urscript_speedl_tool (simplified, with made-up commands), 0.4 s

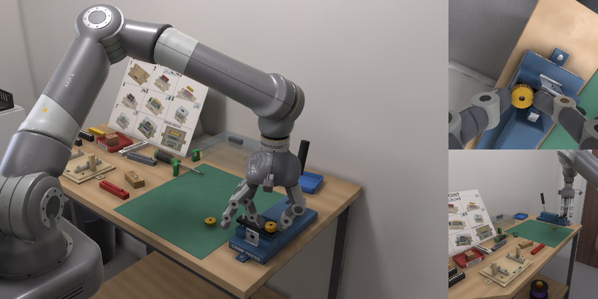R 103 547 808, 0 100 -1, -96 0 26, 22, tips 0 -25 176, 30 95 176, 0 20 177, -30 95 177. Camera 637, 0 42 91, 100 0 0

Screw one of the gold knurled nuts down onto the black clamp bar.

speedl(in_tool([-0.001, -0.002, 0.002, -0.01, -0.02, -0.75]), a=5)
rq_move(208)
set_thumb([0.000, -0.026, 0.006])
set_index([0.000, 0.000, 0.000])
set_middle([0.000, 0.033, 0.008])
set_ring([0.000, 0.000, 0.000])
